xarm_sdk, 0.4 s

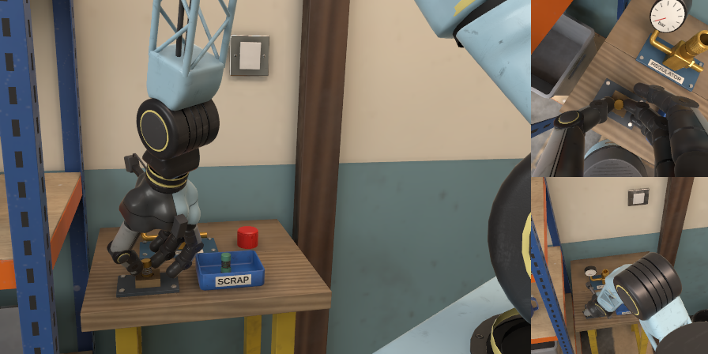R 695 2 49, 46 -6 -89, -3 -100 5, 12, tips 0 -20 176, 30 32 178, 0 15 178, -30 31 178. Camera -7 376 398, 72 -65 -25, -66 -75 3
arm.set_servo_cartesian([695.1, 1.5, 48.7, 176.5, -27.5, 0.0])
arm.set_gripper_position(66)
arm.move_thumb(0.0, -19.9, 176.5)
arm.move_index(30.3, 31.6, 178.2)
arm.move_middle(0.0, 15.2, 178.3)
arm.move_ring(-30.3, 31.5, 178.2)

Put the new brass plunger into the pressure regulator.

arm.set_servo_cartesian([695.4, 1.4, 70.9, 176.5, -27.5, 0.0])
arm.set_gripper_position(0)
arm.move_thumb(0.0, -12.4, 173.8)
arm.move_index(30.3, 31.7, 178.2)
arm.move_middle(0.0, 3.8, 173.9)
arm.move_ring(-30.3, 31.0, 178.2)
